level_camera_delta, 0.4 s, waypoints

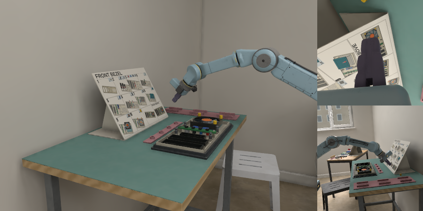R 85 251 1348, -53 78 33, 64 63 -45, 0. Base. Camera 352, 0 21 98, 100 0 0

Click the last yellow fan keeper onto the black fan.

R436503563521490529501
